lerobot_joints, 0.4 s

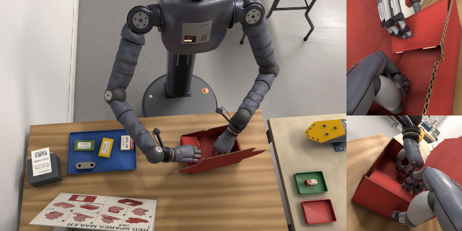R joints 45 28 -48 72 100 -72 -73, 540 -70 64, -3 30 -95, -6 95 30, 51, tips 15 14 124, 21 80 125, 5 80 126, -12 80 121, -28 82 109. L joints 23 28 -42 99 39 -48 -4, 530 57 15, 17 -17 -97, -70 68 -24, 0, tips 21 -44 81, 17 -48 124, 6 -43 75, -10 -40 66, -22 -39 60. Torso joints 699. Base. Camera 923 -246 1383, -40 9 -91, 14 99 4
{"right_j1.pos": 45.4, "right_j2.pos": 27.5, "right_j3.pos": -47.9, "right_j4.pos": 72.0, "right_j5.pos": 99.6, "right_j6.pos": -71.6, "right_j7.pos": -72.5, "right_grip.pos": 53, "right_thumb_x.pos": 15.3, "right_thumb_y.pos": 14.3, "right_thumb_z.pos": 124.2, "right_index_x.pos": 20.6, "right_index_y.pos": 79.8, "right_index_z.pos": 125.3, "right_middle_x.pos": 4.6, "right_middle_y.pos": 80.2, "right_middle_z.pos": 125.6, "right_ring_x.pos": -12.4, "right_ring_y.pos": 80.3, "right_ring_z.pos": 121.4, "right_little_x.pos": -27.6, "right_little_y.pos": 81.7, "right_little_z.pos": 109.0, "left_j1.pos": 22.9, "left_j2.pos": 27.6, "left_j3.pos": -41.6, "left_j4.pos": 99.3, "left_j5.pos": 39.0, "left_j6.pos": -47.6, "left_j7.pos": -3.7, "left_grip.pos": 0, "left_thumb_x.pos": 21.4, "left_thumb_y.pos": -43.8, "left_thumb_z.pos": 80.5, "left_index_x.pos": 17.2, "left_index_y.pos": -47.7, "left_index_z.pos": 124.5, "left_middle_x.pos": 6.1, "left_middle_y.pos": -43.2, "left_middle_z.pos": 74.6, "left_ring_x.pos": -10.0, "left_ring_y.pos": -40.1, "left_ring_z.pos": 65.9, "left_little_x.pos": -22.3, "left_little_y.pos": -38.8, "left_little_z.pos": 60.0, "t1.pos": 699.2, "forward.pos": 0.0, "left.pos": 0.0, "turn_left.pos": 0.0}

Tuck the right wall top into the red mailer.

{"right_j1.pos": 50.4, "right_j2.pos": 25.0, "right_j3.pos": -56.7, "right_j4.pos": 72.5, "right_j5.pos": 86.1, "right_j6.pos": -71.9, "right_j7.pos": -62.1, "right_grip.pos": 45, "right_thumb_x.pos": 15.3, "right_thumb_y.pos": 20.2, "right_thumb_z.pos": 124.2, "right_index_x.pos": 21.1, "right_index_y.pos": 79.0, "right_index_z.pos": 125.2, "right_middle_x.pos": 3.6, "right_middle_y.pos": 79.3, "right_middle_z.pos": 125.6, "right_ring_x.pos": -12.4, "right_ring_y.pos": 77.7, "right_ring_z.pos": 121.9, "right_little_x.pos": -27.6, "right_little_y.pos": 71.6, "right_little_z.pos": 108.9, "left_j1.pos": 23.1, "left_j2.pos": 26.6, "left_j3.pos": -42.6, "left_j4.pos": 96.2, "left_j5.pos": 38.7, "left_j6.pos": -47.1, "left_j7.pos": -4.6, "left_grip.pos": 0, "left_thumb_x.pos": 20.9, "left_thumb_y.pos": -44.5, "left_thumb_z.pos": 79.9, "left_index_x.pos": 13.3, "left_index_y.pos": -70.2, "left_index_z.pos": 128.3, "left_middle_x.pos": 6.1, "left_middle_y.pos": -43.2, "left_middle_z.pos": 74.5, "left_ring_x.pos": -10.0, "left_ring_y.pos": -40.1, "left_ring_z.pos": 65.8, "left_little_x.pos": -21.5, "left_little_y.pos": -38.6, "left_little_z.pos": 59.5, "t1.pos": 698.1, "forward.pos": 0.0, "left.pos": 0.0, "turn_left.pos": 0.0}
